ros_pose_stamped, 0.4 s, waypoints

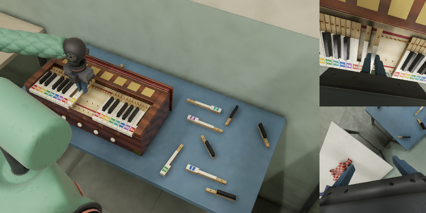R 809 -461 437, 0 0 -100, 35 94 0, 110. L 464 414 169, 0 0 -100, 31 -95 0, 11. Camera -18 -520 1243, 46 46 -76, 72 -69 1
right_pose: {position: {x: 0.8094, y: -0.4614, z: 0.4373}, orientation: {x: -0.177, y: -0.984, z: -0.001, w: 0.002}}
right_gripper: {position: 0.1100}
left_pose: {position: {x: 0.4639, y: 0.4139, z: 0.1693}, orientation: {x: -0.987, y: -0.159, z: 0.002, w: 0.000}}
left_gripper: {position: 0.0115}

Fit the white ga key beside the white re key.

right_pose: {position: {x: 0.8096, y: -0.4612, z: 0.4373}, orientation: {x: -0.173, y: -0.985, z: 0.000, w: 0.000}}
left_pose: {position: {x: 0.4644, y: 0.4123, z: 0.1673}, orientation: {x: -0.988, y: -0.154, z: 0.002, w: 0.000}}
left_gripper: {position: 0.0005}
